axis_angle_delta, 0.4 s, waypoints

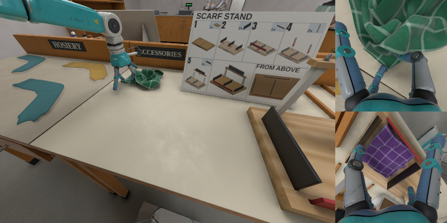R 335 -513 165, 0 0 -100, -3 100 0, 126, tips 0 -73 123, 93 0 111, 0 72 123, -92 0 112. L 592 354 18, 10 -1 -99, -4 -100 1, 36, tips 0 25 123, 97 0 108, 0 -25 123, -94 0 111. Base. Head 16 43. Camera 157 23 275, 70 20 -68, 28 -96 0

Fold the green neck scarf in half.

right position: 0.0 0.0 0.0; thumb: 0.0 0.0 0.0; index: 0.3 0.0 -0.3; middle: 0.0 0.0 -0.1; ring: -0.4 0.0 -0.4
left position: 0.0 0.0 -1.0; rotation: -0.90 0.44 -0.08 0.1; gripper: 3.6; thumb: 0.0 0.0 0.0; index: 0.0 0.0 0.0; middle: 0.0 0.0 0.0; ring: -0.3 0.0 -0.3
base: 0.0 0.0 0.0
head: -0.2 -0.1
